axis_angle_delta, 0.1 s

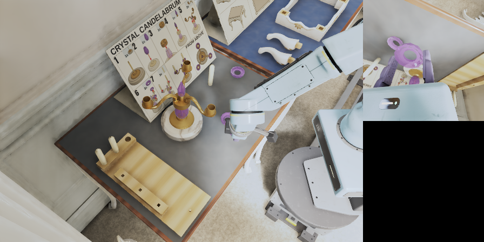R 535 79 99, -4 -18 -98, 15 97 -18, 55. Camera 708 526 878, 0 -55 -84, -100 1 -1

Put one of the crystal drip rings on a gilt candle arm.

position: -0.3 -1.2 2.6; rotation: -0.03 -0.30 -0.95 21.5; gripper: 4.5
